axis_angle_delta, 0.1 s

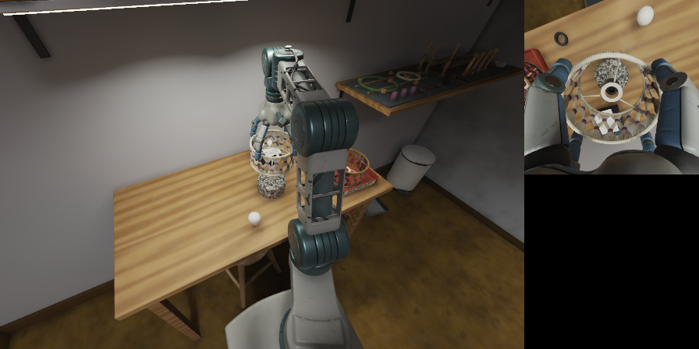R 590 -88 247, 0 0 -100, 81 59 0, 160, tips 0 -91 158, 91 0 157, 0 91 157, -91 0 157. Base. Head -18 45. Camera 18 139 698, 67 -22 -71, -31 -95 0

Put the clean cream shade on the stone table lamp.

position: 0.0 0.0 -0.3; rotation: 0.02 -0.88 -0.48 0.1; gripper: 14.9; thumb: 0.0 0.8 0.3; index: -1.5 0.0 0.4; middle: 0.0 -1.5 0.4; ring: 1.5 0.0 0.4
